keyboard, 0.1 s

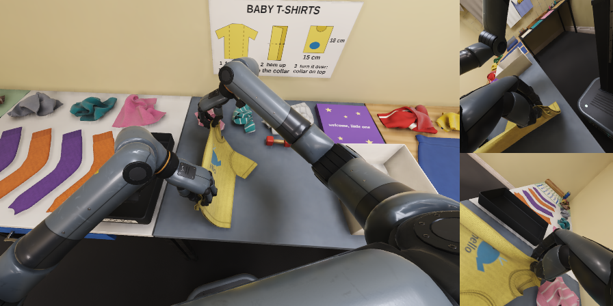R -64 497 510, 1 100 0, -100 1 6, 0, tips 17 41 122, 24 58 124, 6 57 124, -13 52 121. L -83 497 223, 0 100 0, -100 0 6, 0, tips 17 -44 121, 25 -59 124, 6 -58 124, -13 -54 121. Base. Head -14 53. Camera 663, 0 79 61, 100 0 0

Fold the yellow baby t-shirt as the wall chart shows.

R> a4 r9 L> a5 r9
